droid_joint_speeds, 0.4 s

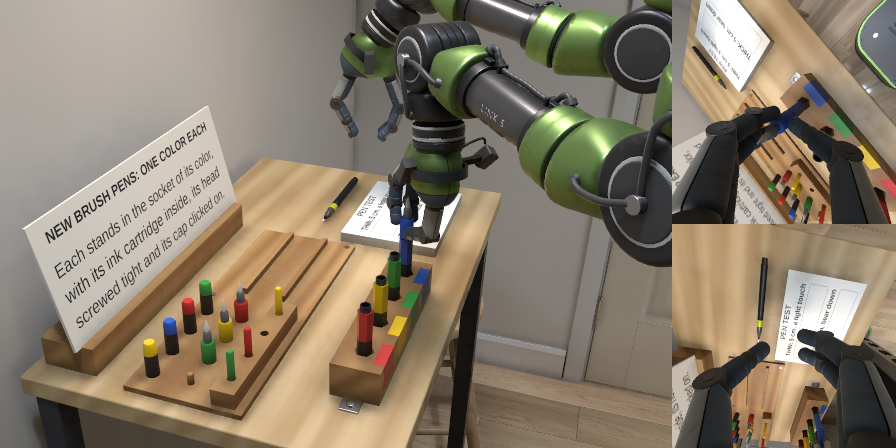R joints 19 2 99 23 -68 144, 525 -332 139, 0 1 -100, -97 -25 0, 30, tips 0 -24 145, 12 23 147, -12 23 146. L joints -44 1 97 -2 -110 -8, 393 -84 117, 30 -38 -88, -55 69 -48, 8, tips 0 13 145, 12 -13 146, -12 -13 146. Torso joints 822. Base. Camera 194 777 585, 29 -83 -47, -94 -33 1

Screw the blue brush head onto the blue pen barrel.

[0.00, 0.00, 0.00, 0.00, 0.00, 0.00, 0.76, 0.000, 0.000, 0.000, 0.000, 0.000, 0.000, 0.000, 0.000, 0.000, 0.19, 0.21, -0.25, -0.29, 0.37, -2.45, 1.00, 0.000, 0.000, 0.000, 0.000, 0.000, 0.000, 0.000, 0.000, 0.000, 0.000, 0.000, 0.000, 0.000]
